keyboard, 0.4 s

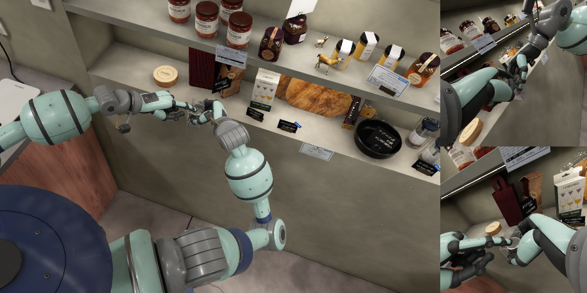R -23 774 652, -74 58 34, 43 1 90, 36, tips 10 23 124, 21 73 125, 4 76 126, -12 79 122. L -85 772 624, 35 92 16, -82 38 -43, 0, tips 33 -78 94, 28 -115 119, 5 -40 64, -10 -38 59. Camera 863, 6 82 56, 100 -7 0

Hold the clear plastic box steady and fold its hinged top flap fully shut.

R> d10 r1 s2 e1 x15 L> a26 r46 s4 index 0 7 1
